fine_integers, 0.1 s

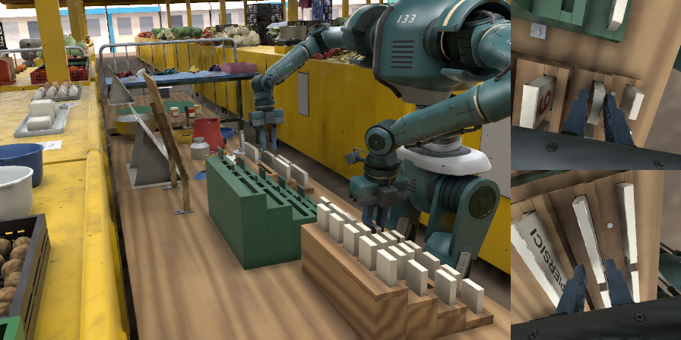R 309 -422 118, -1 17 -98, -100 0 1, 25. L 308 248 86, 0 -17 -99, -100 0 0, 20. Base. Camera 822 1102 516, -28 -92 -29, -95 30 -5
30928,-42154,11754,-21319,21343,1925,2504,30808,24764,8635,21340,-21332,1805,1999,0,0,0

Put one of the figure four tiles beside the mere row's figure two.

30910,-42159,11754,-21317,21342,1926,2504,30807,24764,8135,21342,-21333,1808,1999,-1,0,0
